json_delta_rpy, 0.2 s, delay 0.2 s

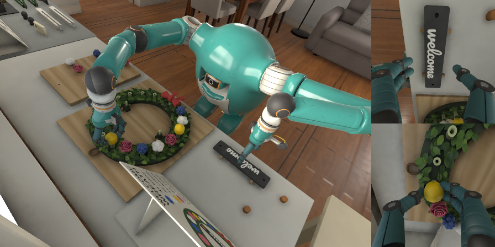R 662 -35 839, 0 1 -100, -98 -19 0, 26, tips 0 -22 144, 12 21 146, -12 21 146. L 338 319 844, -1 0 -100, 100 2 -1, 80, tips 0 49 146, 12 -48 147, -12 -48 147. Base. Camera 855 368 1413, -57 -37 -74, -68 71 16

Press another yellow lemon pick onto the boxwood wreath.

{"right": {"position": {"x": 0.1, "y": -0.1, "z": 10.1}, "grip": 0.18, "thumb": {"thumb_x": 0.0, "thumb_y": -22.0, "thumb_z": 8.0}, "index": {"index_x": 0.0, "index_y": 19.2, "index_z": 6.0}, "middle": {"middle_x": 0.0, "middle_y": 20.2, "middle_z": 6.0}}}
